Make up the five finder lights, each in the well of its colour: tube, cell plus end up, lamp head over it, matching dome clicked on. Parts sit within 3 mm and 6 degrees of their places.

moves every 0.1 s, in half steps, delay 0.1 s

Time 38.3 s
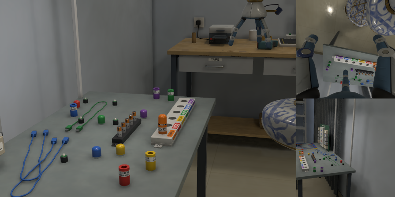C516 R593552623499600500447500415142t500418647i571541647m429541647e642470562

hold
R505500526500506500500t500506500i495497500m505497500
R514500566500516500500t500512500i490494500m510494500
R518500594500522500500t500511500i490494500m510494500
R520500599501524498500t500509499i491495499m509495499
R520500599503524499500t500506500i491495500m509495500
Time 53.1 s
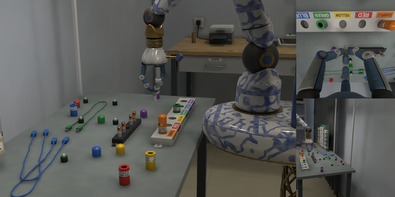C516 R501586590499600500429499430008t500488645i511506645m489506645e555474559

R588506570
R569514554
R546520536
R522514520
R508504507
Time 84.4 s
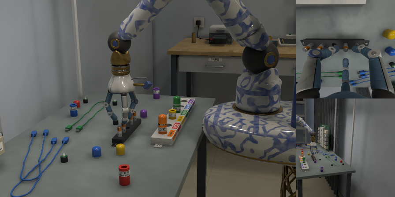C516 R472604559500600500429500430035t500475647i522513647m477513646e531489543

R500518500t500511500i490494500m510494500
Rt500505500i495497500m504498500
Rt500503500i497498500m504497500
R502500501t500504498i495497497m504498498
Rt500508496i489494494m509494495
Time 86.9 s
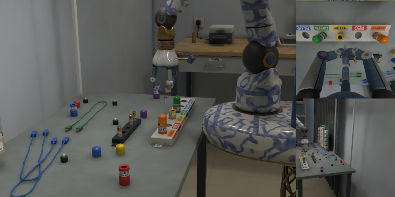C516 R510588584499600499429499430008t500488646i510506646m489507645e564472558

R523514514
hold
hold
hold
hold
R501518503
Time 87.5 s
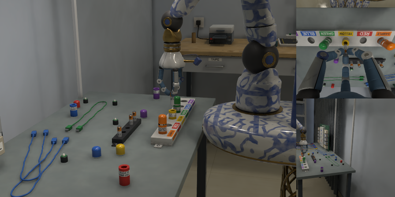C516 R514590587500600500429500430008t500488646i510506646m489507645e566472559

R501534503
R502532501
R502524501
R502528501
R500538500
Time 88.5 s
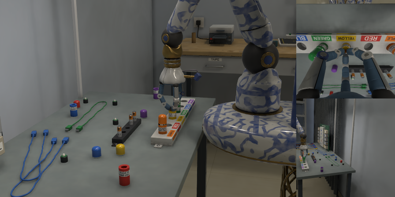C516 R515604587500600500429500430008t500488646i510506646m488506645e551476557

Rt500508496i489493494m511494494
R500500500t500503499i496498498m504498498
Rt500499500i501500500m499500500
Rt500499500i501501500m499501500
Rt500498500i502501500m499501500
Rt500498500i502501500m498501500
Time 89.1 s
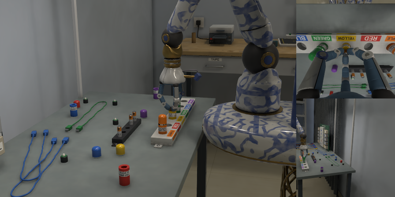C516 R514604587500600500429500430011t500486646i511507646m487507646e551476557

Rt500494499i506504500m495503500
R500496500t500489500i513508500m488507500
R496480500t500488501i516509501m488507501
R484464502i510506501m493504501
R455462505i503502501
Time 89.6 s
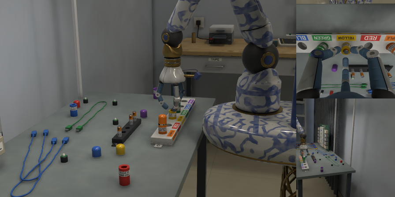C516 R514602587500600500429500430034t500476646i522513646m477513646e553475557

R423468508i499499500
R404480508i499499500
R399490509
R397498508
R397504510
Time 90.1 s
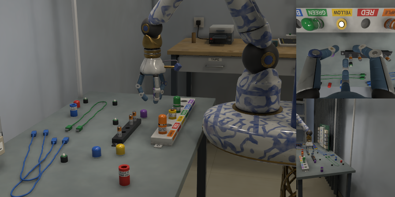C516 R495595589501600500429500430041t500472647i525515646m475514647e544479555

R397510510e427548494
R399520509
R411540507
R426556507
R452558506
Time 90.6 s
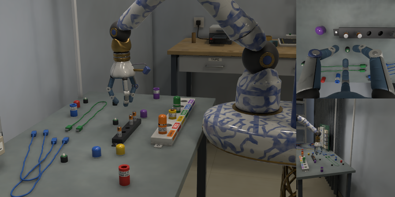C516 R469599591501600500429501430041t500472647i525515646m475514647e525493555

R479550504
R495530502
hold
hold
hold
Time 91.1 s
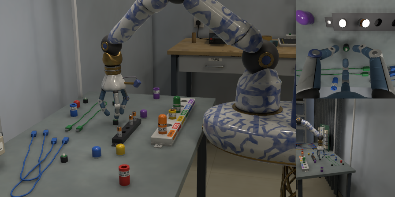C516 R462610592500600500429500430041t500472647i525515646m475514647e517500557

hold
R499522497t500507500i495497500m505497500
R499540497t500512500i491494500m510495500
R499538497t500506500i490494500m511494500
R501524498t500506500i496497500m505497500
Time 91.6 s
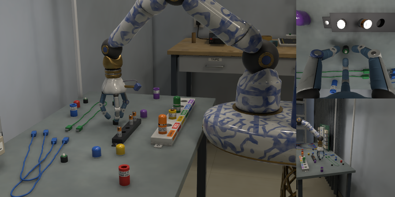C516 R462614591500600500429500430031t500478647i521512647m479512647e516502557

R500512500i496498500m504498500
Rt500506498i496498498m504498498
R500500500t500509496i490495495m509495495
Rt500511495i488493493m512493493
Rt500509496i489494494
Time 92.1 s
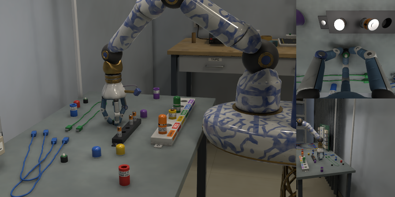C516 R462617591500600500429500430017t500484646i515509646m486508646e514504558

R500494500t500510496i488493494m512493494
R502474501t500510495e509488489
R506448500m512492493
R519424497m512493494
R538414496t500509496m511493494
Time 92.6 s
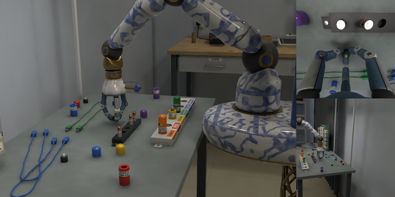C516 R462612591500600500429500430015t500485646i515508646m486508646e517501556

R562422495
R582440495
R595460494
R603478492t500508496i489494495
R607490492i490494495m510494495
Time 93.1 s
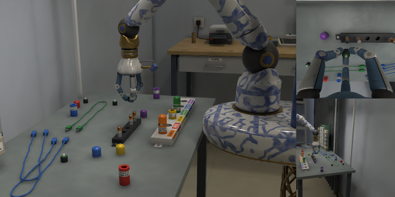C516 R480594590499600500429499430015t500485646i514508646m486508646e535484555

R610498491e575462500
R610504491
R603508492
R580514496
R554518496
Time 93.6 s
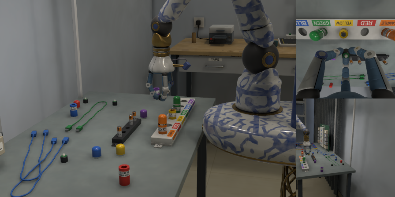C516 R507594588499600500429499430015t500485646i515508646m486508646e556474557

R525514497
hold
hold
hold
hold
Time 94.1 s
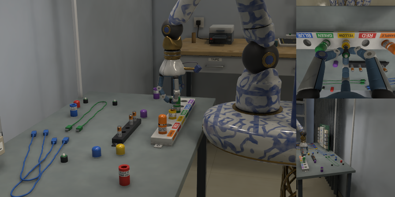C516 R514597587500600500429500430015t500485646i515508646m486508646e559473558

R504518502
R504536502
R502538501
R500528500
R502514501
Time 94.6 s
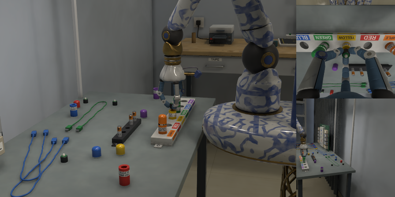C516 R515602587500600500429500430015t500485646i515508646m486508646e553475557

hold
Rt500509496i488493494m510494495
Ri487493493m511493494
Rt500507497i490495495m508495496
Rt500502499i497498499m503498499
Rt500499500i501500500m499500500
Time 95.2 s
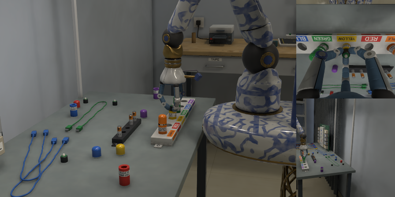C516 R515604587500600500429500430015t500485646i515508646m487508645e552476558

R500500500t500499500i501501500m499501500
Rt500498500i501501500m498501500
Rt500498500i502501500m498501500
Rt500493500i505503500m495503500
Rt500488500i510506500m490506501
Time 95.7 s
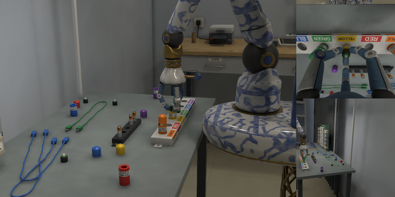C516 R515604587500600500429500430021t500482647i517510646m484510646e551476558

R500496500t500488500i510506500m489506501
R500482500t500492500i507504500
R499462497t500496500
R493442486
R481434473
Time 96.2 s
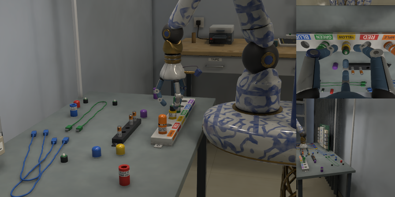C516 R515599587500600500429500430047t500469647i527516646m473516647e556474557

R463444448
R448462427
R440480413
R437490410
R437498410
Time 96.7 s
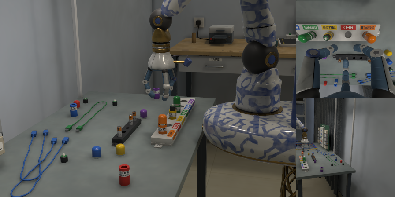C516 R503588570500600501429501430047t500468647i528516646m473516647e563472555

R439500410499500502500e462514454
R437502410
R437502410
R437504410
R439506410
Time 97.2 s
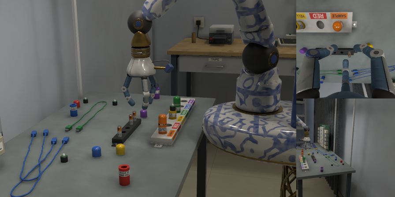C516 R487588546500600501429501430047t500468647i528516646m473516647e553477543

R442518414
R444536419
R452560433
R465578453e448550457
R480574475
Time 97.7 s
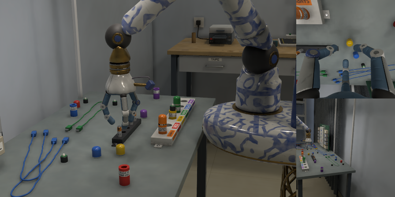C516 R473597526501600501429501430047t500468647i528516646m473516647e540486531

R493560491
R499534502
hold
hold
R500500500
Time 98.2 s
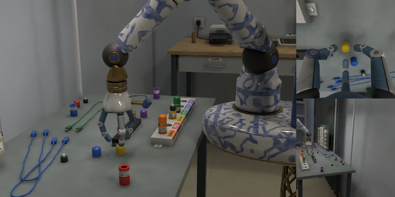C516 R472607524500600500429500430047t500468647i528516646m473516647e533493527

hold
hold
hold
R502518501t500506500i496498500m505497500
R502536501t500511500i491495500m510494500
R502536501t500512500i490495500m510494500
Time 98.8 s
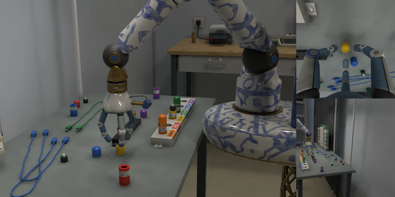C516 R472609523500600500429500430045t500469647i527515646m473516647e533494526

R502524501t500505500i491495500m505497500
Rt500504500i496498500m504497500
Rt500502499i498499499m503498499
R500500500t500507497i493496496m509495496
Rt500512495i486492493m515492492
